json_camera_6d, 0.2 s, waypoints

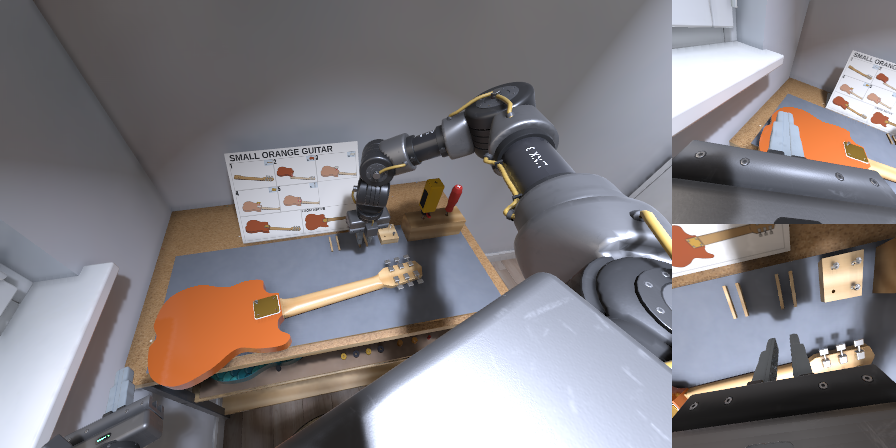R 85 44 813, -2 59 81, 98 -16 14, 18. L -365 264 466, -45 -47 76, 88 -35 31, 0. Base. Camera 745, 0 -66 -75
{"right": {"position": [0.085, 0.044, 0.813], "rotation": [-0.214, -0.789, 0.576, 0.977, -0.162, 0.140], "gripper": 0.018}, "left": {"position": [-0.365, 0.264, 0.466], "rotation": [-0.120, -0.812, -0.571, 0.885, -0.348, 0.309], "gripper": 0.000}, "base": [0.000, 0.000, 0.000]}

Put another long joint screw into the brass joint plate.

{"right": {"position": [0.179, 0.005, 0.858], "rotation": [-0.206, -0.791, 0.576, 0.978, -0.157, 0.135], "gripper": 0.018}, "left": {"position": [-0.364, 0.265, 0.465], "rotation": [-0.119, -0.812, -0.572, 0.885, -0.348, 0.310], "gripper": 0.000}, "base": [0.000, 0.000, -0.001]}
